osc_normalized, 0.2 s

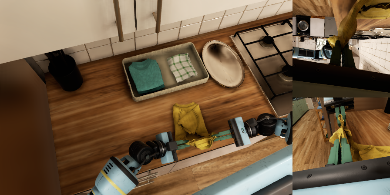R 475 -78 1039, 8 98 -17, 99 -5 16, 4. L 488 45 1036, -1 -90 -44, 99 -8 15, 5. Base. Camera 329 266 1944, 40 -13 -91, -29 -96 1

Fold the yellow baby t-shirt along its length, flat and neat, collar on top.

[0.000, 0.000, 0.000, 0.000, 0.000, 0.000, 0.98, 0.001, 0.002, 0.003, 0.000, 0.000, 0.000, 0.96, 0.114, -0.014, 0.000]
